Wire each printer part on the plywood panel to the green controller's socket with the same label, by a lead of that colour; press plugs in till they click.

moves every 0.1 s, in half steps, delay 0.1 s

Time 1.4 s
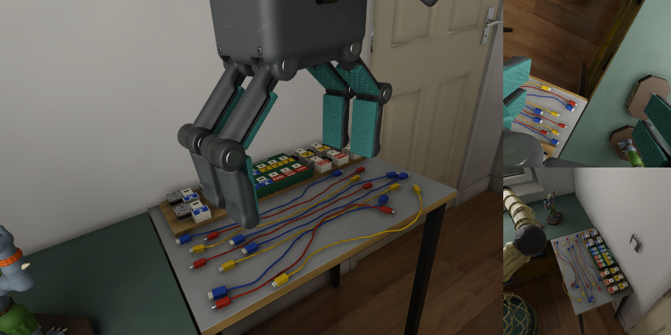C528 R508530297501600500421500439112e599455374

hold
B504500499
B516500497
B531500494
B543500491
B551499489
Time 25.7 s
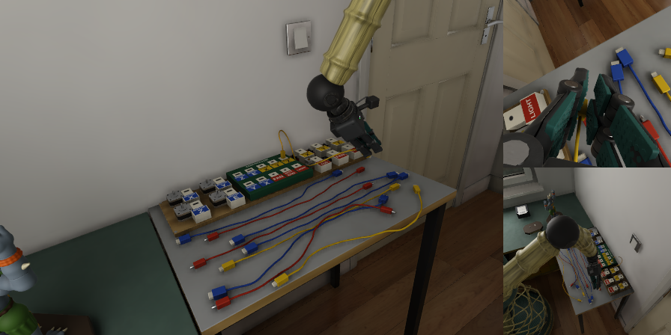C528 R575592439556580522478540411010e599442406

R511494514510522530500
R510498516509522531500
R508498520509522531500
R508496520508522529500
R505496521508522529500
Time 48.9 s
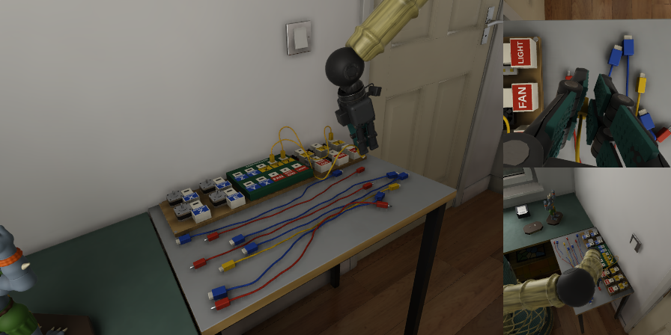C528 R570590437529595513523506403010e641454424

R482500562489478530500e587546519
R480502566489478530500e582554519
R474506570489480530500e570562522
R469508574486482531500
R465512577488486528500
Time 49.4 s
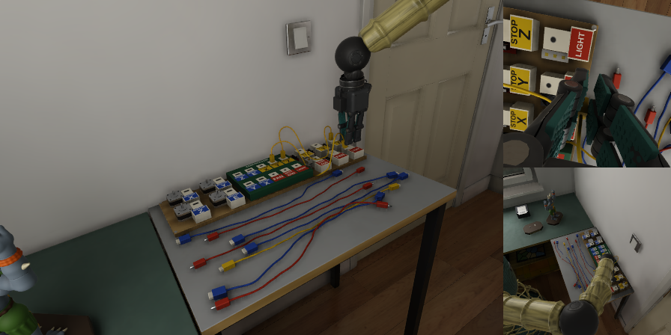C528 R563590455501600505540504408010e661467429

R464514580490488524500
R459516580492490521500e500564522
R460518578493494519500e494566521
R464516567494496517500e488556519
R469512552495496513500e486542513
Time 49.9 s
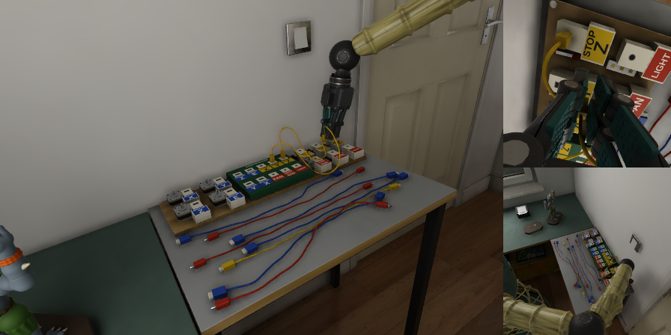C528 R553595478479598494548505412010e664486436

R481506528498498508500e489524508
R491504509
hold
hold
R498500499
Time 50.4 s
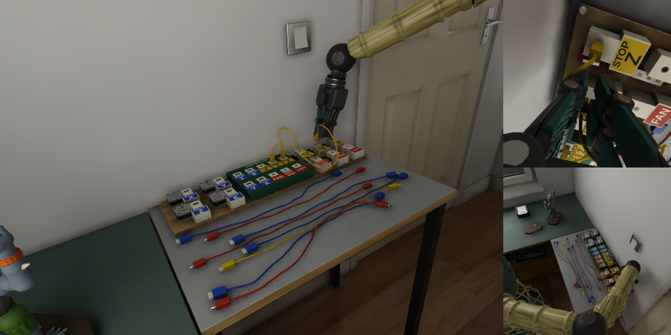C528 R551596482476597493549506413010e662489437

hold
hold
hold
hold
R495504502498500499500
R492508503495500497500
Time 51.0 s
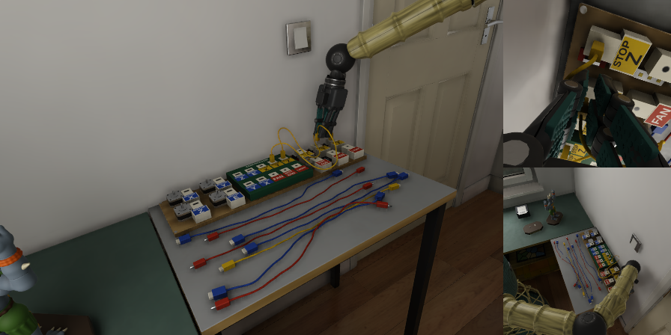C528 R550596482476597493549506413010e662489437

R492510503
R496510500
R500512500
R500514500501500498500
R500512500
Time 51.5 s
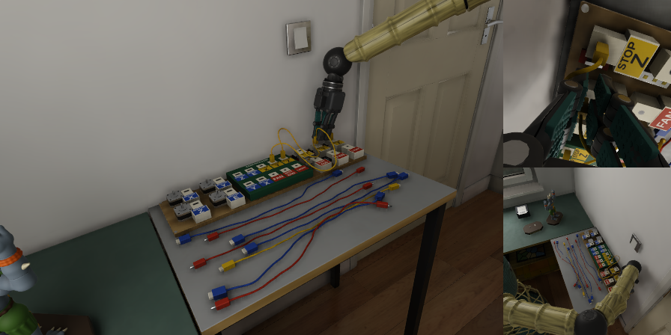C528 R549598482477597491549503413010e659491438

hold
R500506500501500498500
R500506500
hold
R500508500
R500512500
R500520500
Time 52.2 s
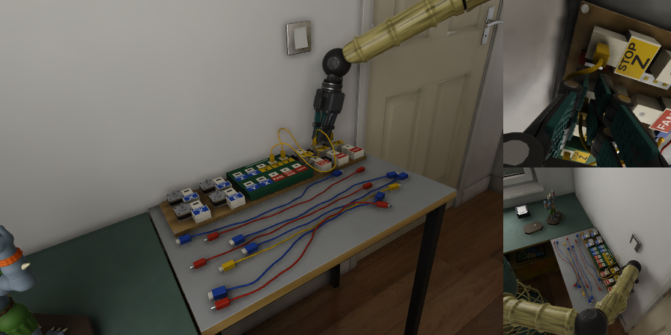C528 R549599482478597491549503413010e658492438

R500524500502500496500
R500524500
R502520501
R503512499501500498500
R503502499500500500500
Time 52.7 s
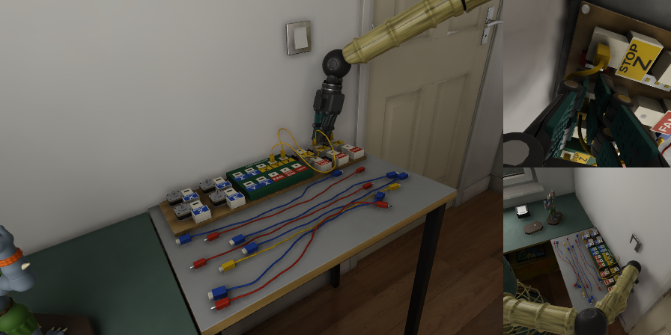C528 R549600483477597491549503413010e658492438

R501500498
hold
hold
R503500499
R503500499500500500512
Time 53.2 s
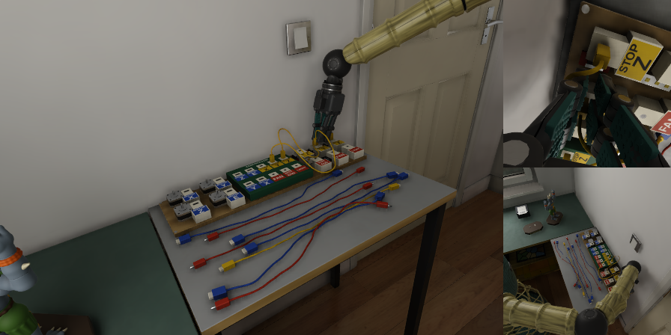C528 R549600483477597491549503413010e658491438

R500500500
hold
hold
R498498499502500501500
R501486498511500505500e523488494
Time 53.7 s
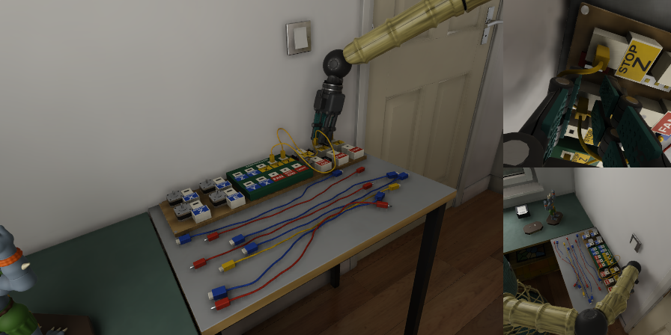C528 R549600483477597491549503413022e659491438

R502470496520500510500e537476490
R505452494519504503500e527462487
R511440492511508492500e505448485
R514422489505514482500e490428479
R520404483504518475500e484416474
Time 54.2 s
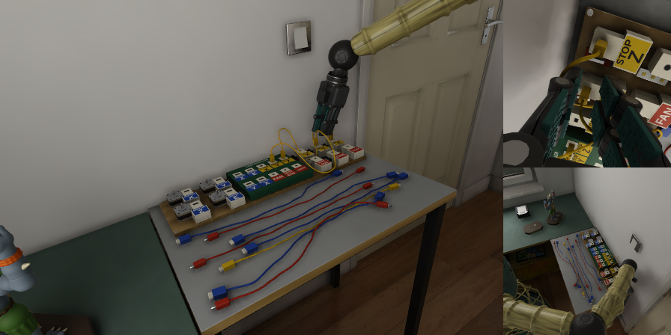C528 R551591482476597503546515412023e664484435

R527402469506522471500e481410468
R532412451505524469500e480410465
R534438430504524471500e478418464
R531458413502524470500e471426465
R530480401502524470500e462436469
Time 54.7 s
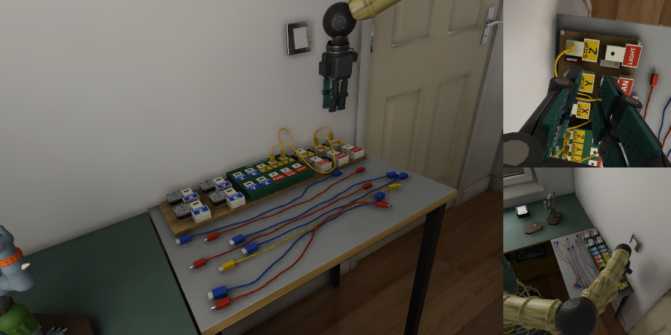C528 R558569472500599510531510405023e660461427

R528494397502524470500e455444473
R523508397500524469500e442456477
R518516404498526470500e427466481
R511522409498526470500e418474485
R507524411498526468500e410484488
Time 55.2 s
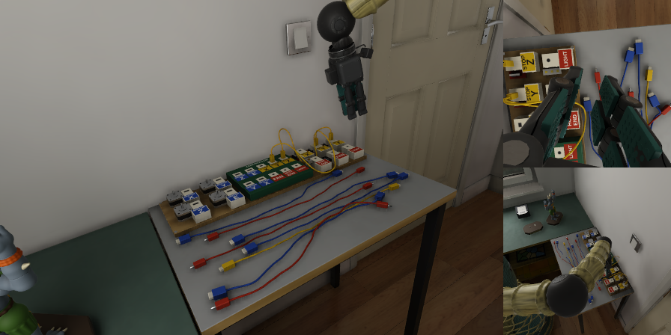C528 R565568446528596509511506401023e648447419

R503528414497526467500e405496492
R501534415496524469500e403506493
R499536419496524469500e403516496
R498538420495524466500e402528499
R494538423492520467500
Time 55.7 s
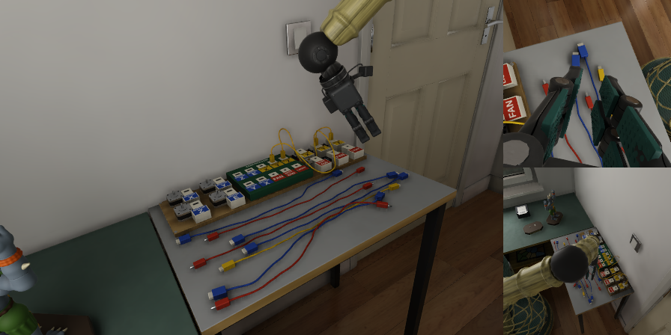C528 R566576423555584498490505401023e623446417

R493542425490518466503
R495544430490516466500
R495546439490514466500e411566504
R494548450490512463500e416576507
R493548465489508465500
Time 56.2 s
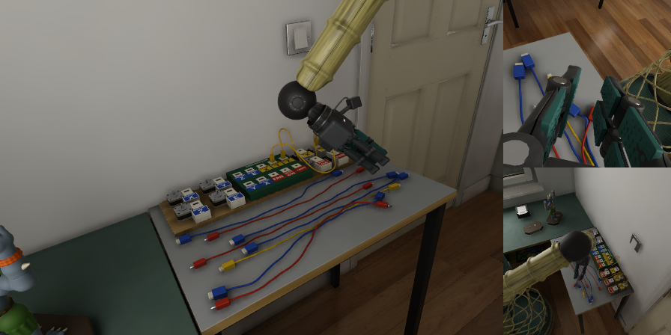C528 R565588403578559481474503403026e593463417

R493550483487504464500
R494552499486500466500
R496546507488498471500
R498532508490496479500
R501516503495496488500e483538503
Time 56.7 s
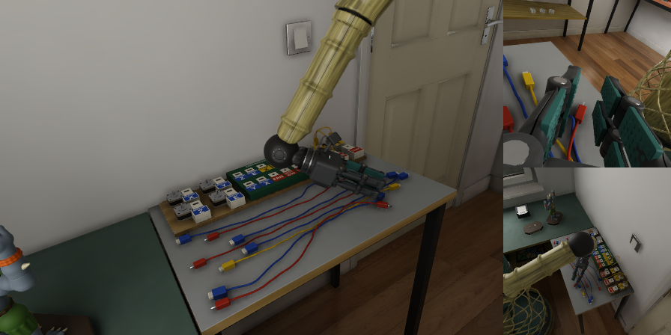C528 R563601401592531475473500404026e577484417

R500506500e496514503
hold
hold
R503502495502498501495
R509506491502496501492
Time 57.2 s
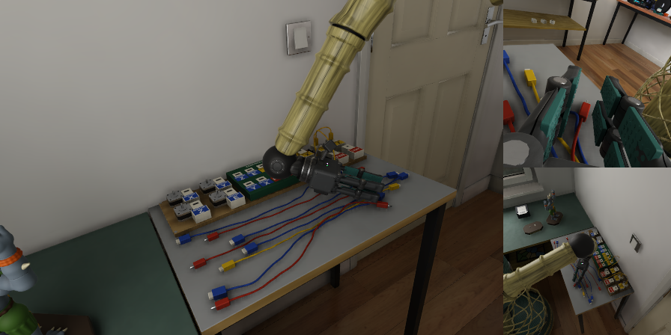C528 R563602401593527475475500403026e576486417

R513510488500496500500
R513514488
R506514492500498500500
R502512496
hold
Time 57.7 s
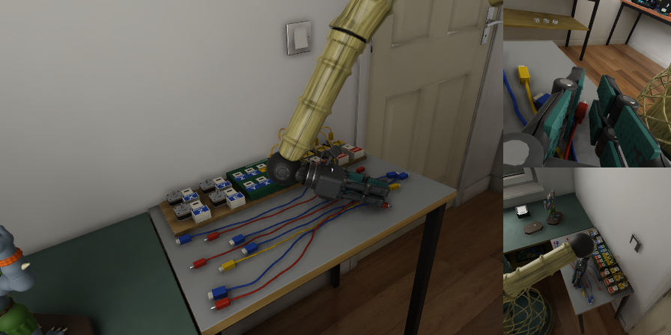C528 R566605399594528478477500403018e575487417

hold
hold
hold
R504504500
R507506499
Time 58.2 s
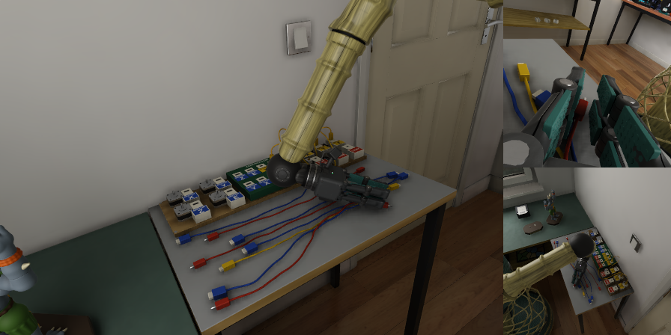C528 R566606399594528478477500403018e575487417

R505504498
hold
hold
hold
R500500500500500500482
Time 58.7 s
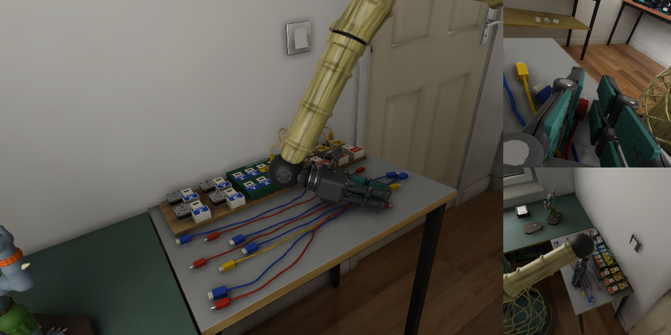C528 R567607399594528478477500403018e575488417

hold
hold
hold
hold
R501488498503500504500
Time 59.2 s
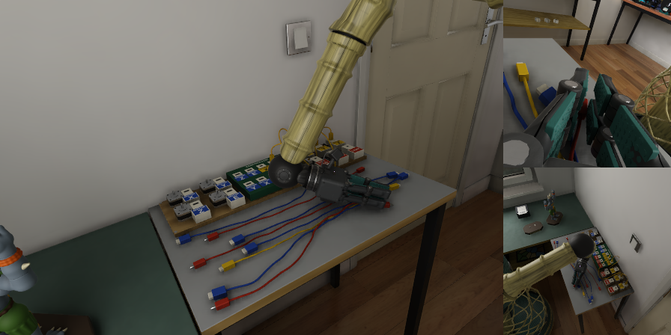C528 R567607399594528478478500403010e575488417

R504472497506500505500e516466499
R506460505513500514500e530440498
R507458517523502521500e539422493
R511464528528504525500e547418492
R513472536528504525500e550426494
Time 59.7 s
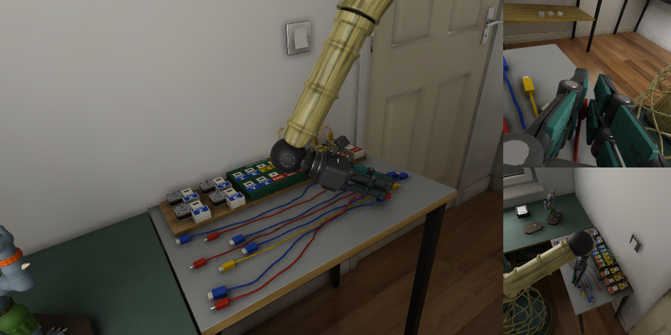C528 R568600400591538482477508403010e580476416

R513482540527504527500e553436498
R514486543527506527500
R514488543526506529500
R514490543526506529500
R513490545526508529500e563450496
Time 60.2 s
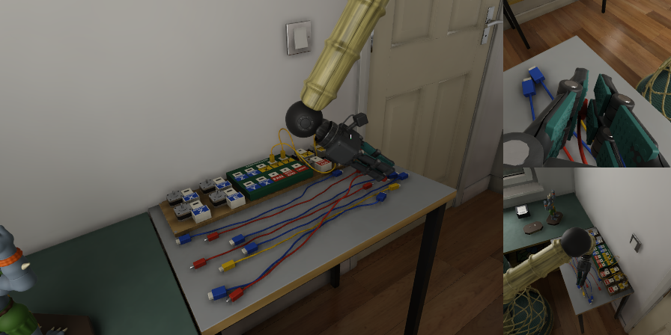C528 R572595411577563490468525409010e594458415

R513490545525510531500e566454498
R514492543523510530500e567458496
R514492543523510530500
R513492545520512531500
R510490546519512532500
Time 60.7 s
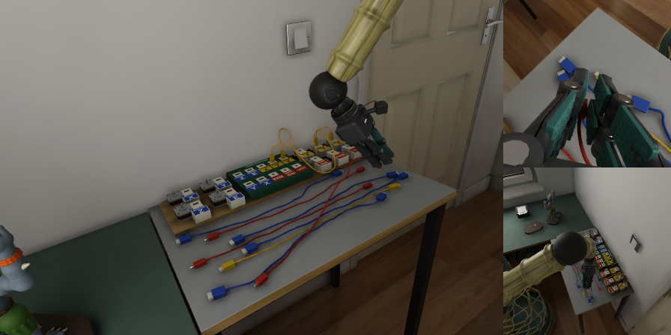C528 R576593424554584502450534420010e615445413

R513494545519512532500
R510496546518512531500e568478499
R508496547518514531500e569484501
R507496548517514533500
R507498548515514532500
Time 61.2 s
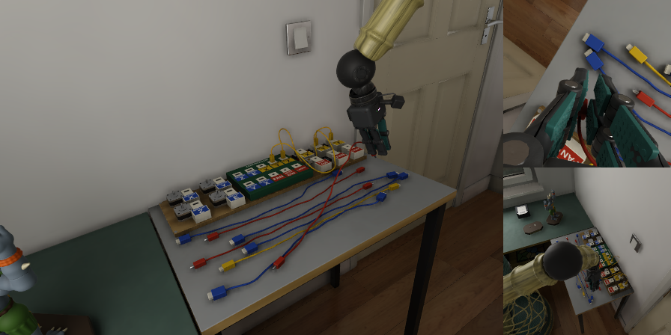C528 R578591436531594510433529431010e629440413

R504498549512514533500
R501502552512514533500
R496506556511516535500e555508508
R483514563510514534500e541522516
R467524573508512533500e520536526
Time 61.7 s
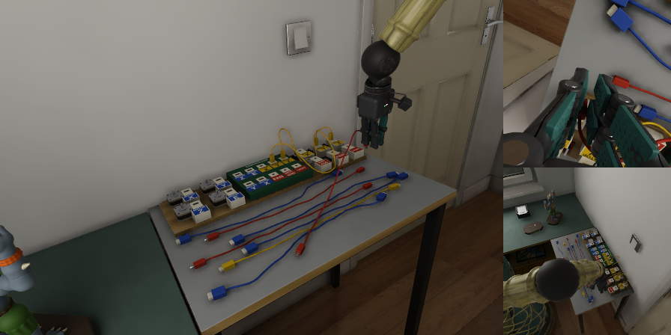C528 R578592451500598520417511446010e647441415

R463524569506510523500e504536527
R469514556504506513500e500530522
R481504533
R492500512501500503500
R497498501
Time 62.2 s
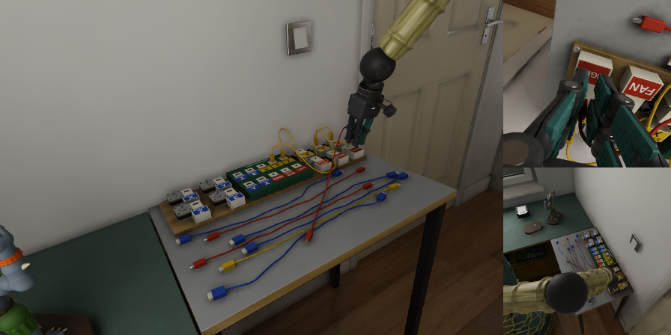C528 R571596465487596524413500451010e648447420

hold
hold
R499506497
R499514497503502499500
R498522499501502498500
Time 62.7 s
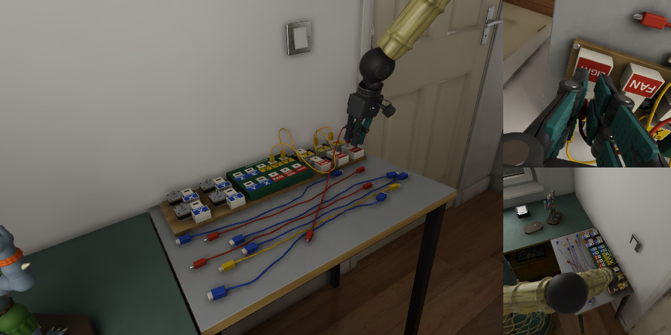C528 R571597465486596524413500451010e646447420

R498524499498500499500
R500528500496500498500
R503530499495500497500
R501524498
R501520498
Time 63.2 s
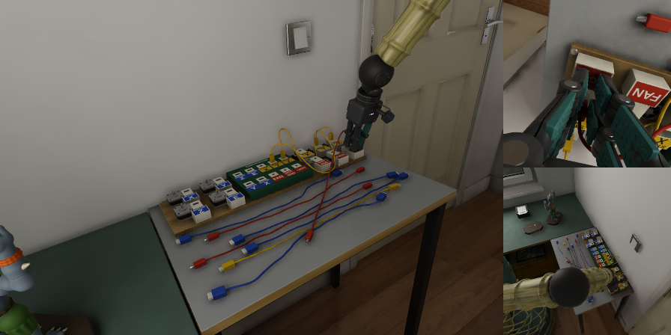C528 R571600465487596524412500452010e643449421

R501510498498498499500e509512505
R501502498500498500500
R501500498
hold
hold
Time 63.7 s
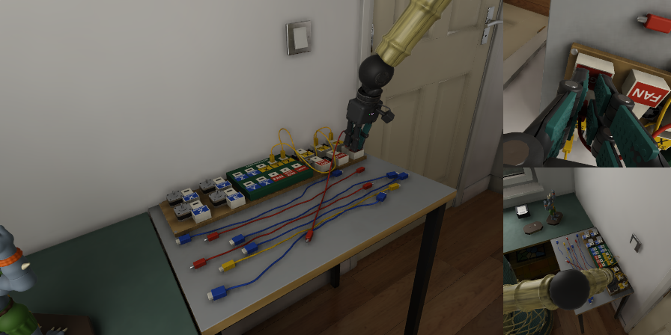C528 R571600465487596524413500451010e645449420

R499500497500500500512
hold
hold
R500500500
R501488498497498501500
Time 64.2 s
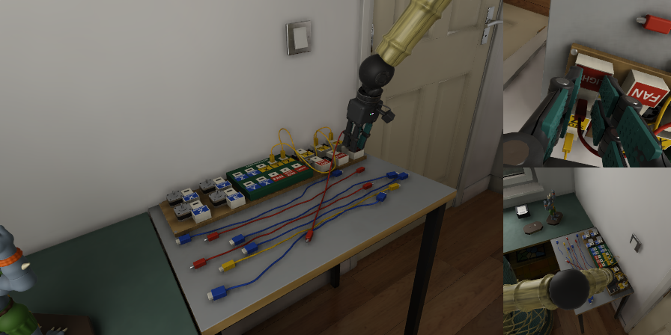C528 R571600465487596524413500451022e645449420

R504464497494496499500
R505432494489494499500e586500494
R510406489483494498500e610504491
R513394484478492500500e611508489
R514392480472492497500e598510487
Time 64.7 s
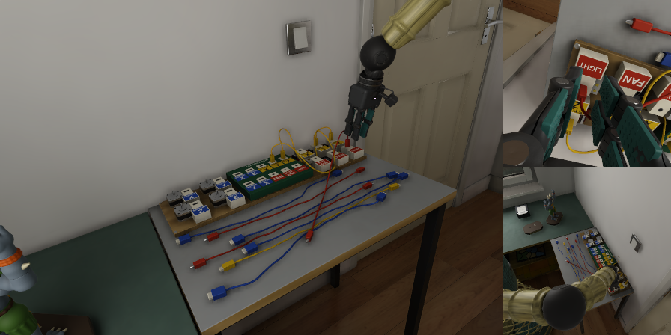C528 R573585463487598514415496448023e666449418

R518408469467494494500e576516492
R524436456463496493500e553520498
R519466445462500492500e525520504
R506492431461506489500e496518512
R483510419462508487500e470516519
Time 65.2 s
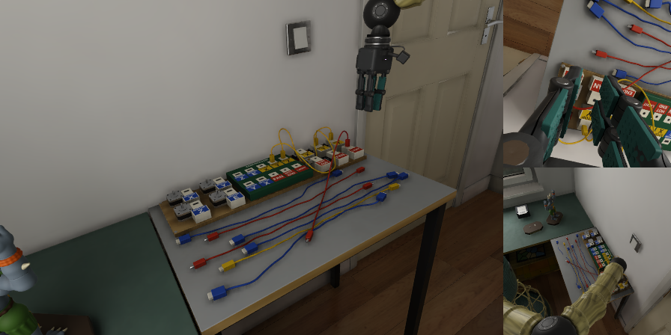C528 R578567454491599487416485447023e679452417

R460518410466510487500e448512523
R444524407469512486500e434512525
R437524407471514487500e429514525
R434526410471514490500e427518524
R434528410473516491500e430522523
